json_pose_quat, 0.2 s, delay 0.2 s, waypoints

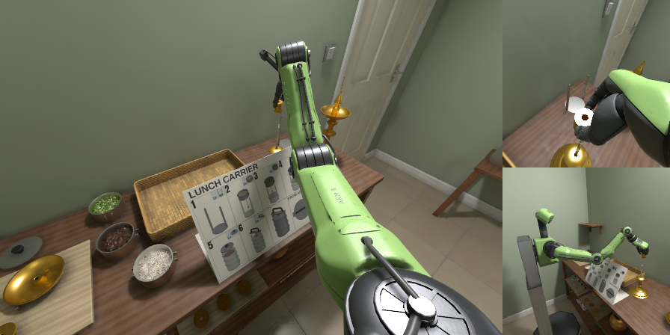R 660 -519 357, 35 12 -93, 32 -95 0, 11, tips 16 29 124, 16 66 125, 7 45 63, -10 43 56. Base. Head -33 40. Camera 121 -48 641, 64 -42 -64, -55 -84 0
{"arm": {"position": [0.660, -0.519, 0.357], "rotation": [0.029, -0.969, -0.160, -0.187], "gripper": 0.011, "thumb": [0.016, 0.029, 0.124], "index": [0.016, 0.066, 0.125], "middle": [0.007, 0.045, 0.063], "ring": [-0.010, 0.043, 0.056]}, "base": [0.000, 0.000, 0.000], "head": [-0.577, 0.699]}

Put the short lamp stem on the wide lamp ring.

{"arm": {"position": [0.660, -0.519, 0.358], "rotation": [0.031, -0.968, -0.164, -0.187], "gripper": 0.000, "thumb": [0.018, 0.048, 0.118], "index": [0.018, 0.048, 0.119]}, "base": [0.000, 0.000, -0.021]}
